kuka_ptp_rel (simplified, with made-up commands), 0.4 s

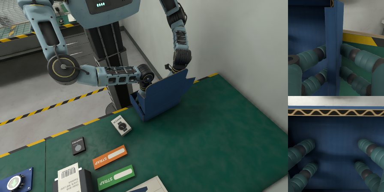R joints 49 15 -97 85 48 -71 -7, 354 -4 18, 4 0 -100, 6 100 0, 56, tips 19 -36 131, 19 37 131, -19 35 131, -19 -35 131. L joints 9 31 -39 101 36 -84 -56, 373 151 43, -1 -14 -99, 7 99 -14, 3, tips 19 10 128, 19 -9 128, -19 -9 128, -19 10 129. Torso joints 844. Base. Camera 724 -240 659, -53 31 -79, 56 83 -5

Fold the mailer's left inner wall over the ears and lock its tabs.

R: PTP_REL {A1 0.03, A2 -0.03, A3 0.02, A4 0.02, A5 0.03, A6 -0.08, A7 0.01}
R: GRIP(61.3)
R: SET_index({index_x 0.0, index_y -1.0, index_z 0.3})
L: PTP_REL {A1 1.37, A2 -0.96, A3 -2.13, A4 0.06, A5 -3.26, A6 -2.89, A7 2.14}
L: GRIP(0.0)
L: SET_thumb({thumb_x 0.0, thumb_y 16.7, thumb_z 7.4})
L: SET_index({index_x 0.0, index_y -21.3, index_z 11.7})
L: SET_middle({middle_x 0.0, middle_y -21.8, middle_z 12.1})
L: SET_ring({ring_x 0.0, ring_y 26.1, ring_z 14.7})
